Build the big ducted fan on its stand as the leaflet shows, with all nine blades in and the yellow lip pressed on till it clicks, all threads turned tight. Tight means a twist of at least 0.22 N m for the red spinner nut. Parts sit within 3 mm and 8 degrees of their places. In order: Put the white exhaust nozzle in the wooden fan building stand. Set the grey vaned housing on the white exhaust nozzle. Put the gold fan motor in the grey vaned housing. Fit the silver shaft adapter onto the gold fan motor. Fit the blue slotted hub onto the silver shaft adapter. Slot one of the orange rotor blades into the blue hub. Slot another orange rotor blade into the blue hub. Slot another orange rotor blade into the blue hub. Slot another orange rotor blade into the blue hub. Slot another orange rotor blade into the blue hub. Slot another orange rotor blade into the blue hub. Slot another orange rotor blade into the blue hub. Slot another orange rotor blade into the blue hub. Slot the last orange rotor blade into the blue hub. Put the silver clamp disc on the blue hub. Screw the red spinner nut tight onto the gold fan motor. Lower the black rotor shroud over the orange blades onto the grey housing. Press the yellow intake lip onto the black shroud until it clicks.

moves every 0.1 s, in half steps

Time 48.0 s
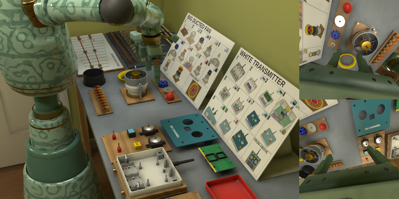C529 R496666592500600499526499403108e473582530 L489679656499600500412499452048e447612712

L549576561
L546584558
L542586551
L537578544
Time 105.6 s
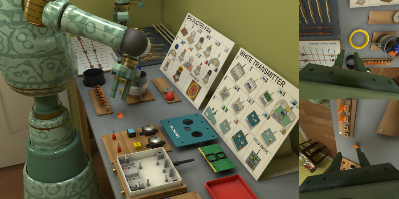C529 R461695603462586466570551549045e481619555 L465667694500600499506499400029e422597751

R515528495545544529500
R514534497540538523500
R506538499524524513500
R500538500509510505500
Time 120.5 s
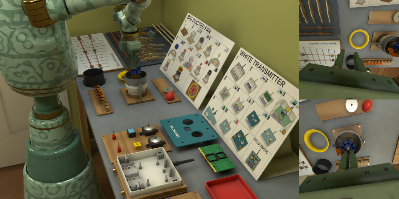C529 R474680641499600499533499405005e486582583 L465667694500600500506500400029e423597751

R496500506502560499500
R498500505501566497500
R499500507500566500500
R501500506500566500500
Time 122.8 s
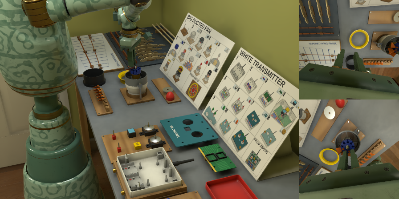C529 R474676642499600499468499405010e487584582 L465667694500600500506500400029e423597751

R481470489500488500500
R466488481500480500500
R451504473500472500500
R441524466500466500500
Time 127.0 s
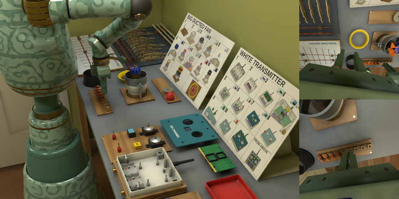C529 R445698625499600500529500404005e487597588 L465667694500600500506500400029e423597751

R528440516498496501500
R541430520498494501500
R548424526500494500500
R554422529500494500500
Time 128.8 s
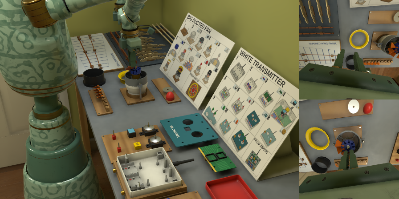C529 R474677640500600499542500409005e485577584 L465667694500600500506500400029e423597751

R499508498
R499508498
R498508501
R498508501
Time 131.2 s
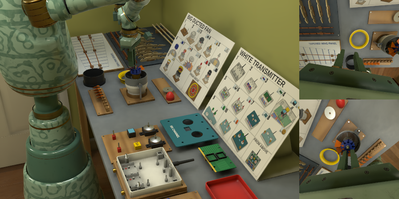C529 R474676643500600499468499405010e486581584 L465667694500600500506500400029e423597751

R480470492501488502500
R464488486501480502500
R449504482500472500500
R439522479500466500500
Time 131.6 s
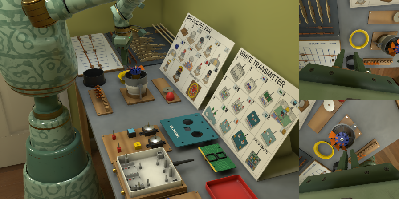C529 R465674639500600500484500401010e486578583 L465667694500600500506500400029e423597751

R433540477500464500500
R435558476498464501500
R437572475498464501500
R438580477500464500500
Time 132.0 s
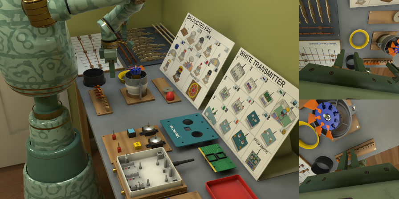C529 R452688634499600499511499401010e486584589 L465667694500600500506500400029e423597751

R440582478500468500500
R449570482501474502500
R465550488501482502500
R480530492500488500500
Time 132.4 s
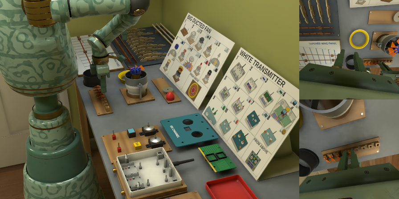C529 R443701631499600499528499404010e485597596 L465667694500600500506500400029e423597751

hold
hold
hold
R499500498
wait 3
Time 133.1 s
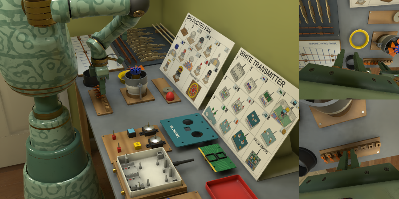C529 R442702630499600499529499404010e484598597 L465667694500600500506500400029e423597751

R500508500
R500516500
R498516501
R498512501
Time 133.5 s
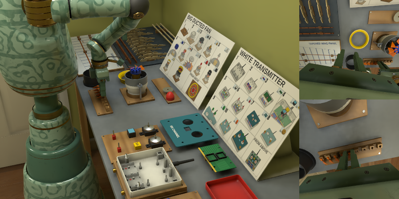C529 R442705631499600499529499404010e484600597 L465667694500600500506500400029e423597751

hold
R500502500
hold
hold
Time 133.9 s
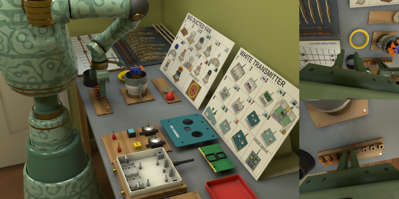C529 R442706631499600499529499404010e484601598 L465667694500600500506500400029e423597751

R499498498500500500496
hold
R500500500
hold
R500498500500500500497
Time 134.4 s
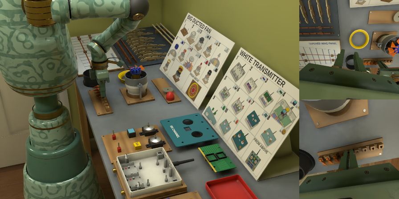C529 R442706631499600499529499404006e484601597 L464667694500600500506500400029e423597751

R500488500
R500474500
R503466501502500499507
R508462503
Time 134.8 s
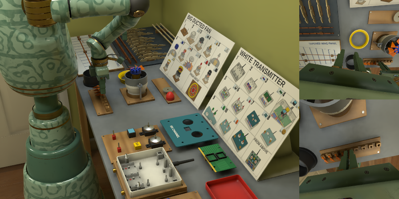C529 R442701631499600500529500404005e484597597 L465667694500600500506500400029e423597751

R516452506
R529440508498498501500
R541428511498496501500
R550422516500496500500
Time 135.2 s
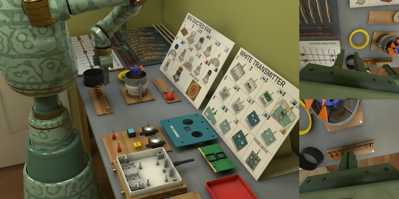C529 R448689632499600499531500405005e485585593 L465667694500600500506500400029e423597751

R558420519500496500500
R563426520500494500500
R563450520500494500500
R564476518500496500500
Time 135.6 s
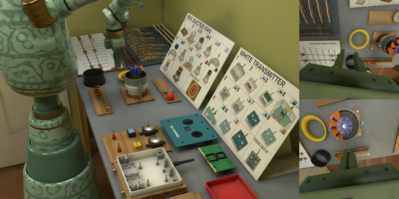C529 R461674637499600500534500406005e484572586 L464667694500600500506500400029e423597751

R565494520500494500500
R562504519
R544514512499496498500
R522520505
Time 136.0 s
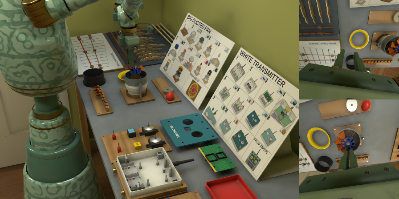C529 R473675640499600499538500407005e484574586 L465667694500600500506500400029e423597751

R505514502
hold
R500500500
hold
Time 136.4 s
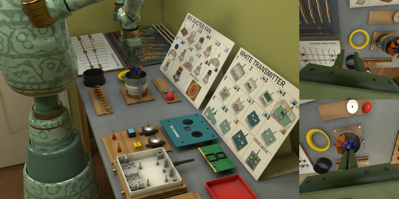C529 R474677641500600499538499407005e485575586 L465667694500600500506500400029e423597751

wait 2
R497502499
R497504499
R497506499
R499506498
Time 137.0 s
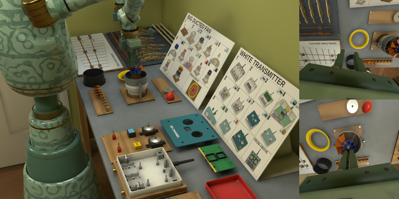C529 R474678641500600499538499407005e485575587 L465667694500600500506500400029e423597751

R499506498
R500506500
R500500500
hold
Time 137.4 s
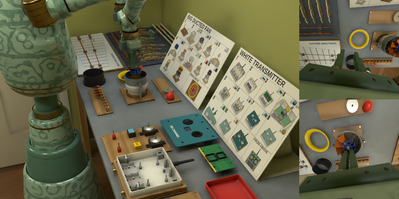C529 R474679641500600499538499407005e485576587 L465667694500600500506500400029e423597751

hold
hold
hold
hold
R500494500
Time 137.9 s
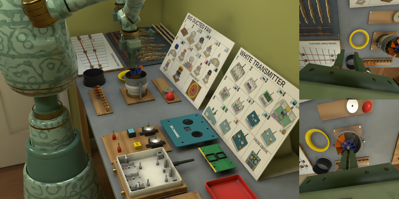C529 R474678641500600499538499407005e485576587 L465667694500600500506500400029e423597751

R498492501
R497494499
hold
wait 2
R500498500
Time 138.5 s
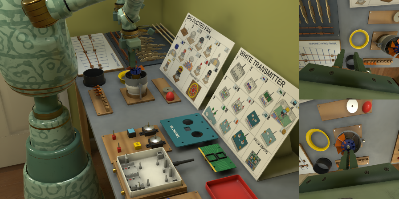C529 R474677641500600499538499407005e485575586 L465667694500600500506500400029e423597751

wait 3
R500500500
R500502500500502500500
R499506498
R497506499
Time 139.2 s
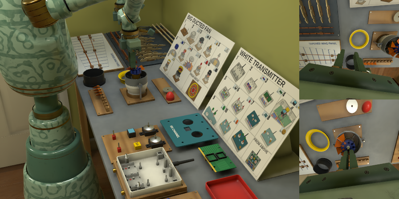C529 R474678641500600499537499407005e485576587 L465667694500600500506500400029e423597751

R498506501
R500506500
R500508500
R500508500
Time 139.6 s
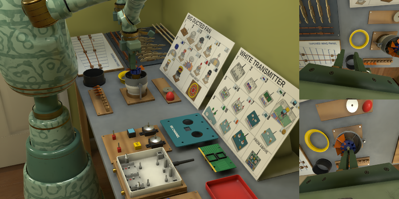C529 R474680641499600499537499407005e485577587 L465667694500600500506500400029e423597751

R498504501500514500500
R497500504500540500500
R498500505500558500500
R498500505500562500500
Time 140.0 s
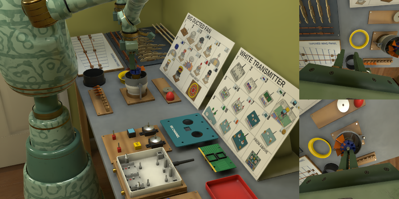C529 R474680642499600499507499400005e485578587 L464667694500600500506500400029e423597751

R498500505502562499500
R501498506502562499500
R500500504500548500500
R499500503500524500500
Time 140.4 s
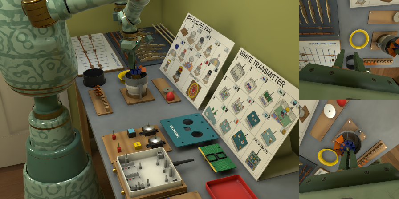C529 R474680643499600499469499405005e486580586 L465667694500600500506500400029e423597751

hold
hold
R499498498500500500500
R499498498500502500510
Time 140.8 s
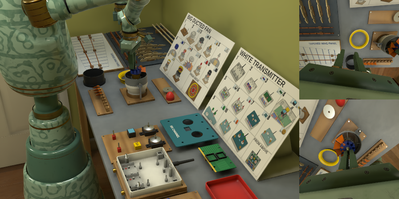C529 R474680643499600500468499405005e486581586 L465667694500600500506500400029e423597751

R499500498500500500505
R500500500
hold
R498486501
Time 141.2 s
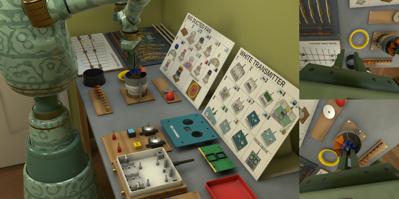C529 R474680643499600500468499405010e486581586 L465667694500600500506500400029e423597751

R497466499
R492460497500496500500
R481470498500490500500
R464488495498482501500
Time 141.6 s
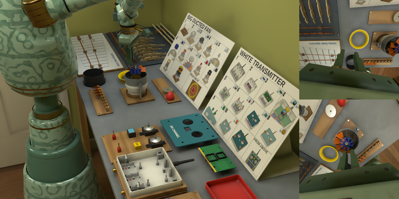C529 R471673642499600500473500404010e485576585 L465667694500600500506500400029e423597751

R446504490500472500500
R434522488500466500500
R431540487500464500500
R431558487500464500500
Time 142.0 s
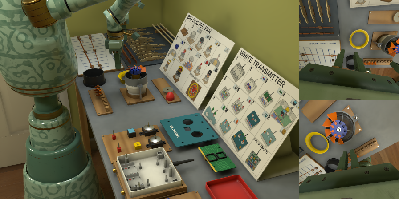C529 R458680640500600500498500400010e485577589 L464667694500600500506500400029e423597751

R432572488500464500500
R434580488500466500500
R436582487500468500500
R446570489500472500500
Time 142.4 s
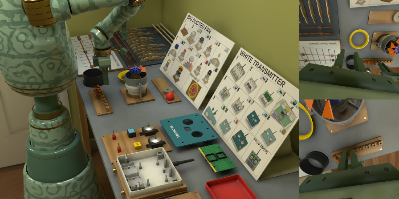C529 R444697637500600499522499403010e483589600 L465667694500600500506500400029e423597751

R463550493500480500500
R480528496500490500500
R492512497501496502500
hold
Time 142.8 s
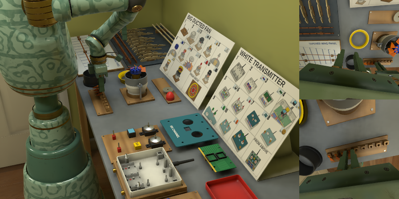C529 R440702636499600499529500404010e481596605 L465667694500600500506500400029e423597751

R500498500500500500500
R500498500
hold
hold
hold
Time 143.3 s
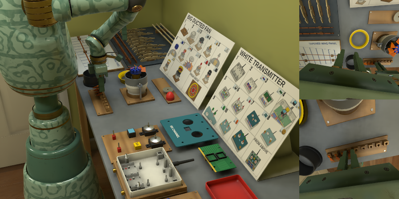C529 R440702636499600499529500404010e482596604 L464667694500600500506500400029e423597751

R499508498
R499518498
R498518501
R498512501
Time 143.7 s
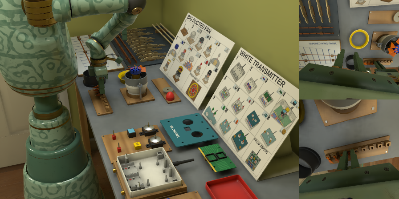C529 R440705636499600499529500404010e481598605 L465667694500600500506500400029e423597751

hold
hold
R500500500
hold
R500500500500500500496
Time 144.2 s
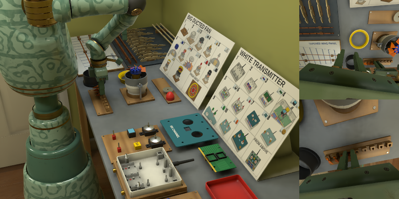C529 R440706636499600499529500404007e481599605 L465667694500600500506500400029e423597751

hold
R499498498
R499486498
R500474500500500500497
